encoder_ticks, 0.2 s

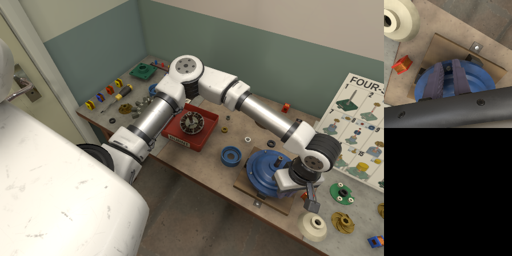R joints -5 104 93 106 77 84 39, 559 -362 879, 0 2 -100, -65 76 1, 16. Torso joints 573. Base. Camera 199 -266 1499, 54 34 -77, 53 -85 -1
1995,3230,3108,3258,2926,3004,2492,16,573,0,0,2048

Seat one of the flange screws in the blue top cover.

1993,3226,3108,3258,2927,3001,2500,16,573,0,0,2048
